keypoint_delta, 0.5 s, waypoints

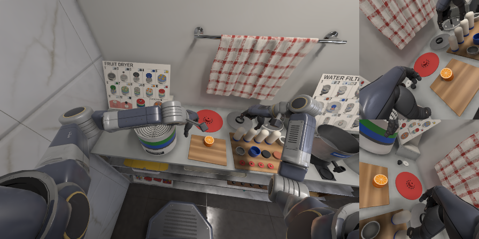R 362 506 400, 4 100 6, -63 -2 78, 47, tips 15 4 124, 15 89 126, 6 43 74, -10 40 66, -22 39 59. L 53 491 350, 3 100 -1, -51 1 -86, 68, tips 15 -5 124, 24 -89 126, 6 -89 125, -10 -40 66, -21 -39 60. Base. Head 5 50. Camera 1500, 0 77 64, 100 0 0

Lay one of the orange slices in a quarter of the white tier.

R500500500504500497498500504i500500500m500500500r500500500l500500500 L636629528458501535512499500t500500500i500500500m500499500r500500500l500500500 B500500500 E501499
